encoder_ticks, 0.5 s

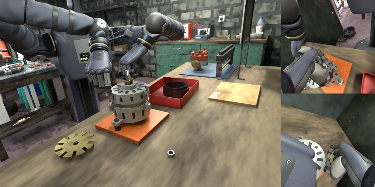R joints 119 25 -113 116 78 -90 123, 497 -108 144, 1 1 -100, 81 -59 0, 0, tips 17 36 106, 22 56 108, 6 45 63, -10 43 56, -22 42 51. L joints 90 30 -81 94 118 -74 -49, 464 13 143, -1 0 -100, 38 93 0, 0, tips 18 -35 106, 18 -56 108, 7 -45 63, -10 -43 56, -22 -42 51. Torso joints 607. Camera 1002 -344 345, -75 55 -37, 62 78 -9
3407,2337,765,3366,2938,1024,3449,0,17,36,106,22,56,108,6,45,63,-10,43,56,-22,42,51,3071,2384,1126,3114,3395,1203,1485,0,18,-35,106,18,-56,108,7,-45,63,-10,-43,56,-22,-42,51,607

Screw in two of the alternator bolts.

3408,2528,751,3443,2847,1355,2885,6,17,32,106,20,62,108,6,45,68,-10,40,60,-22,41,54,3206,2479,975,3354,3063,1440,2257,5,19,-33,106,18,-61,108,7,-45,64,-11,-43,56,-21,-42,51,607
